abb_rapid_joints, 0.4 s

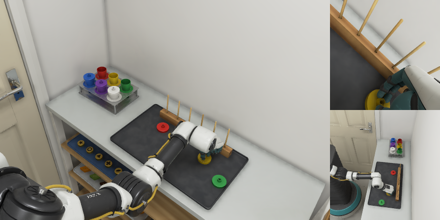R joints 44 5 50 5 -57 -4, 666 -280 880, 0 -1 -100, 100 0 0, 10, tips 15 33 125, 24 59 126, 6 58 126, -10 40 66, -21 39 59. Torso joints 416. Base. Camera -100 -496 1815, 65 35 -67, 51 -86 5
MoveAbsJ [43.6,5.0,50.4,5.4,-56.7,-3.6], vmax, fine, tool0;
g_MoveTo 10.4;
Set_thumb [15.1,33.3,124.6];
Set_index [24.0,58.8,125.7];
Set_middle [6.4,58.5,125.5];
Set_ring [-9.9,40.3,65.9];
Set_little [-21.0,39.5,59.3];
Set_torso [416.0];
Set_base [0.0,0.0,0.0];

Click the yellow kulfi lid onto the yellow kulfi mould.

MoveAbsJ [43.4,5.1,53.9,5.3,-60.0,-3.2], vmax, fine, tool0;
g_MoveTo 0.0;
Set_thumb [16.5,47.1,120.4];
Set_index [23.1,53.3,124.1];
Set_middle [5.9,52.8,122.8];
Set_ring [-9.9,40.3,62.9];
Set_little [-21.0,39.5,57.3];
